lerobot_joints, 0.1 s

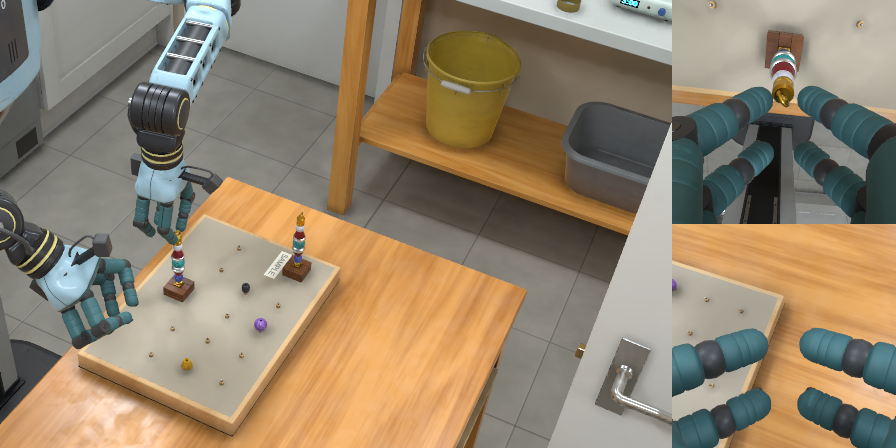R joints 80 78 -85 127 59 -49 129, 526 -241 1102, 67 24 -70, 34 -94 0, 14, tips 19 -15 109, 19 15 109, -19 15 109, -19 -15 109. L joints 93 15 -97 94 -87 84 -6, 435 -11 1048, 0 0 -100, 11 -99 0, 13, tips 19 15 132, 19 -14 131, -19 -14 131, -19 14 131. Torso joints 800. Base. Camera 1072 -954 2086, -27 70 -67, 90 42 8
{"right_j1.pos": 79.6, "right_j2.pos": 78.5, "right_j3.pos": -84.8, "right_j4.pos": 126.5, "right_j5.pos": 58.6, "right_j6.pos": -48.8, "right_j7.pos": 129.0, "right_grip.pos": 12, "right_thumb_x.pos": 18.6, "right_thumb_y.pos": -15.0, "right_thumb_z.pos": 109.2, "right_index_x.pos": 18.6, "right_index_y.pos": 15.2, "right_index_z.pos": 109.4, "right_middle_x.pos": -18.6, "right_middle_y.pos": 14.9, "right_middle_z.pos": 108.7, "right_ring_x.pos": -18.6, "right_ring_y.pos": -15.0, "right_ring_z.pos": 109.0, "left_j1.pos": 93.2, "left_j2.pos": 15.1, "left_j3.pos": -96.7, "left_j4.pos": 93.5, "left_j5.pos": -87.4, "left_j6.pos": 84.0, "left_j7.pos": -5.6, "left_grip.pos": 12, "left_thumb_x.pos": 19.1, "left_thumb_y.pos": 15.1, "left_thumb_z.pos": 131.6, "left_index_x.pos": 18.6, "left_index_y.pos": -14.1, "left_index_z.pos": 131.2, "left_middle_x.pos": -18.6, "left_middle_y.pos": -14.2, "left_middle_z.pos": 131.2, "left_ring_x.pos": -18.6, "left_ring_y.pos": 14.3, "left_ring_z.pos": 130.9, "t1.pos": 800.3, "forward.pos": 0.0, "left.pos": 0.0, "turn_left.pos": 0.0}

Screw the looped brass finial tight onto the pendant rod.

{"right_j1.pos": 79.5, "right_j2.pos": 78.4, "right_j3.pos": -84.8, "right_j4.pos": 126.5, "right_j5.pos": 58.5, "right_j6.pos": -48.8, "right_j7.pos": 129.1, "right_grip.pos": 12, "right_thumb_x.pos": 18.6, "right_thumb_y.pos": -15.0, "right_thumb_z.pos": 109.2, "right_index_x.pos": 18.6, "right_index_y.pos": 15.3, "right_index_z.pos": 109.3, "right_middle_x.pos": -18.6, "right_middle_y.pos": 15.0, "right_middle_z.pos": 108.6, "right_ring_x.pos": -18.6, "right_ring_y.pos": -14.3, "right_ring_z.pos": 108.8, "left_j1.pos": 93.2, "left_j2.pos": 12.7, "left_j3.pos": -96.7, "left_j4.pos": 90.6, "left_j5.pos": -87.0, "left_j6.pos": 84.0, "left_j7.pos": 27.2, "left_grip.pos": 11, "left_thumb_x.pos": 19.1, "left_thumb_y.pos": 15.0, "left_thumb_z.pos": 131.7, "left_index_x.pos": 18.6, "left_index_y.pos": -13.9, "left_index_z.pos": 131.2, "left_middle_x.pos": -18.6, "left_middle_y.pos": -14.5, "left_middle_z.pos": 131.3, "left_ring_x.pos": -18.6, "left_ring_y.pos": 14.1, "left_ring_z.pos": 131.1, "t1.pos": 800.5, "forward.pos": 0.0, "left.pos": 0.1, "turn_left.pos": 0.0}
